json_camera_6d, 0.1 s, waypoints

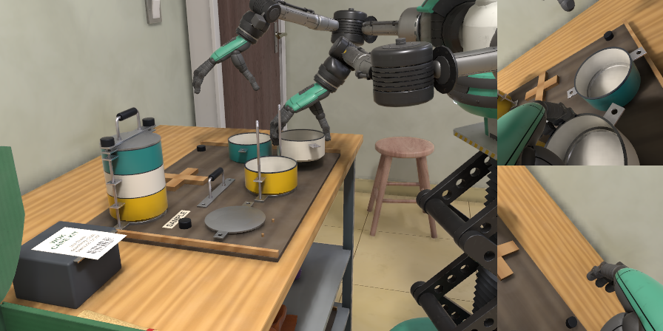R -55 -187 1282, 5 95 32, -100 5 1, 96, tips 15 -26 114, 21 120 115, 4 121 116, -13 121 113, -29 118 92. L 125 -66 1215, 5 94 33, 100 -3 -8, 96, tips 16 15 122, 21 -110 122, 3 -109 125, -13 -105 121, -28 -106 101. Base. Camera 1241, -5 -94 -33
{"right": {"position": [-0.055, -0.187, 1.282], "rotation": [0.003, 0.322, -0.947, -0.999, 0.048, 0.013], "gripper": 0.096, "thumb": [0.015, -0.026, 0.114], "index": [0.021, 0.120, 0.115], "middle": [0.004, 0.121, 0.116], "ring": [-0.013, 0.121, 0.113], "little": [-0.029, 0.118, 0.092]}, "left": {"position": [0.125, -0.066, 1.215], "rotation": [0.070, -0.332, 0.941, 0.996, -0.026, -0.083], "gripper": 0.096, "thumb": [0.016, 0.015, 0.122], "index": [0.021, -0.110, 0.122], "middle": [0.003, -0.109, 0.125], "ring": [-0.013, -0.105, 0.121], "little": [-0.028, -0.106, 0.101]}, "base": [0.000, 0.000, 0.000]}

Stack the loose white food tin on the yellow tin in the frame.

{"right": {"position": [-0.054, -0.188, 1.282], "rotation": [0.007, 0.322, -0.947, -0.999, 0.052, 0.010], "gripper": 0.096, "thumb": [0.015, -0.027, 0.114], "index": [0.021, 0.121, 0.115], "middle": [0.004, 0.122, 0.116], "ring": [-0.013, 0.122, 0.113], "little": [-0.029, 0.117, 0.092]}, "left": {"position": [0.124, -0.095, 1.205], "rotation": [0.070, -0.331, 0.941, 0.996, -0.025, -0.082], "gripper": 0.095, "thumb": [0.015, 0.005, 0.124], "index": [0.021, -0.100, 0.125], "middle": [0.004, -0.100, 0.126], "ring": [-0.012, -0.100, 0.122], "little": [-0.028, -0.107, 0.100]}, "base": [0.001, 0.000, 0.000]}
